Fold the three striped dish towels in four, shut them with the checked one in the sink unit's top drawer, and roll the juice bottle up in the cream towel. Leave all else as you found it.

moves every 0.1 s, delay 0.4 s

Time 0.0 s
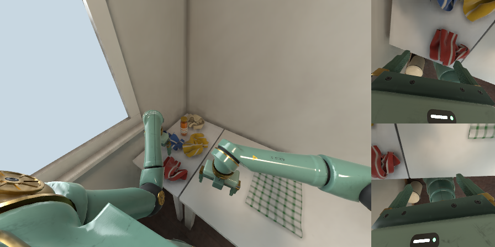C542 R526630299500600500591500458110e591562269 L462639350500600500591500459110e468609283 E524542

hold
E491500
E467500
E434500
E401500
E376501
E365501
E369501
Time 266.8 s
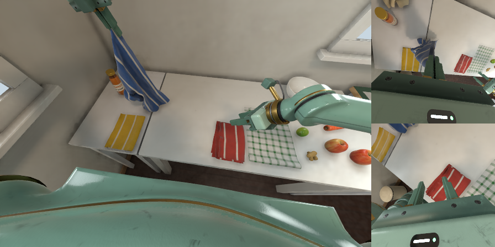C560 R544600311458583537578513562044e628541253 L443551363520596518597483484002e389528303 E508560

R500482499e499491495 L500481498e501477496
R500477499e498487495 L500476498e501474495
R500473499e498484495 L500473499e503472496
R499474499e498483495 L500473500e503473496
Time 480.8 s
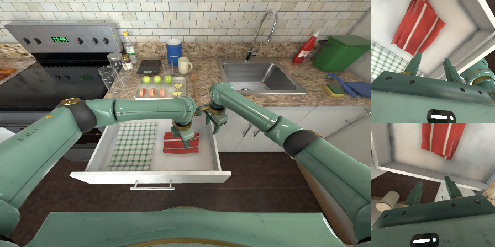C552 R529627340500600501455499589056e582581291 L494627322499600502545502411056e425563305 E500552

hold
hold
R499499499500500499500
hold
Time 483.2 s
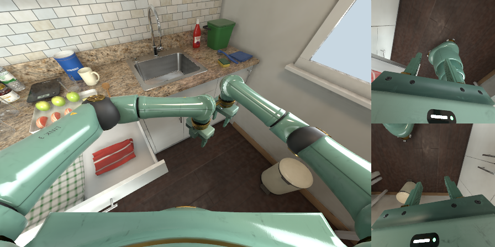C552 R540626349500600500432500573056e584578292 L511626322500600500568500427056e441561306 E500552

B492472434
B493475439
B494477446
B495480454
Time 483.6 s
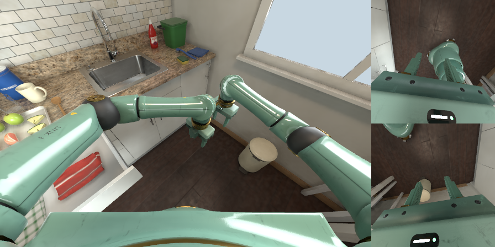C552 R540626349500600500432500573056e584578292 L511626322500600500569500427056e441561306 E500552

B496484463
B497488472
B498492481
B499496491
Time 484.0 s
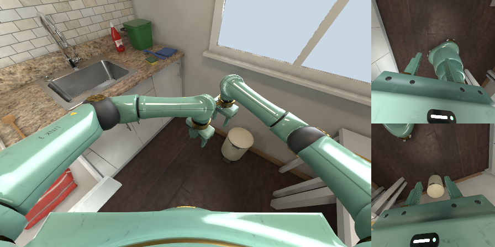C552 R540626349500600500432500573056e581578294 L511626322500600500569500427056e438561306 E500552

B500499496
B502499496
B504498493
B506496489
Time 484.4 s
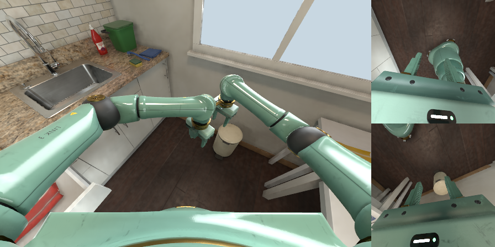C552 R540626349500600500432500573056e583578293 L511626322500600500568500427056e440561306 E500552

B507495485
B509494482
B511493479
B513492475
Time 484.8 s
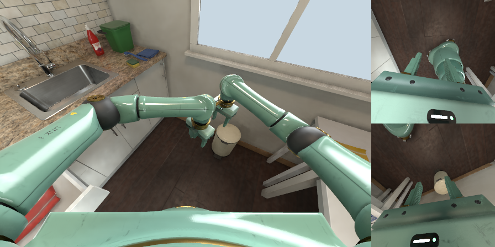C552 R540625349500600500432500573056e584578292 L511626322500600500568500427056e441561306 E500552

B514491472
B516489469
B517488466
B518488463
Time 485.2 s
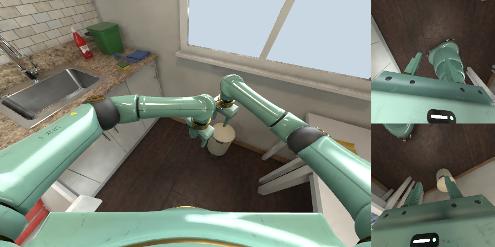C552 R540625349500600500432500573056e583578292 L511626322500600500568500427056e440561305 E500552

B520487460
B521485457
B522484455
B523484453
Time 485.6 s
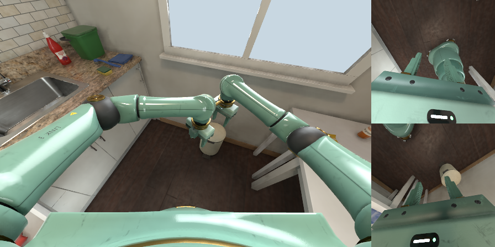C552 R540626349500600500432500573056e582578292 L511626322500600500568500427056e439561305 E500552

B524483451
B525483449
B526482448
B526481447
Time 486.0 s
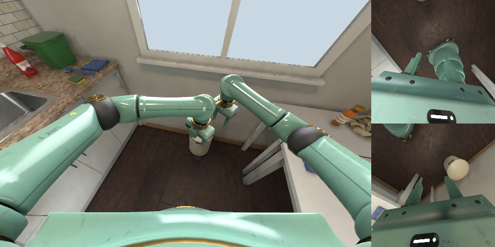C552 R540626349500600500432500573056e582578292 L511626322500600500568500427056e438561304 E500552

B526481446
B527481445
B527481445
B528481444
